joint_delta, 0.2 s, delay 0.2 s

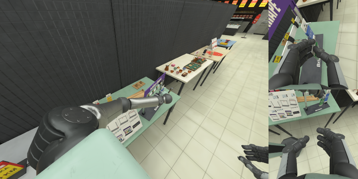R joints 36 70 -20 130 -68 10 160, 472 -189 480, 31 65 -69, 94 -33 11, 21, tips 0 -20 145, 23 18 147, 0 18 146, -23 18 147. L joints 46 25 -59 63 6 -57 133, 809 289 248, 74 37 -56, 15 -90 -40, 0, tips 0 7 144, 23 -3 144, 0 -7 147, -23 -5 145. Torso joints 906. Base. Head 44 41. Camera 116 57 891, 55 52 -66, 69 -72 0

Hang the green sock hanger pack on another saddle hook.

R500500500500500500500501t500500500i500500500m500501501r500500500 L511488522433478579495500t500493497i500499500m500511495r500502499 B500500500
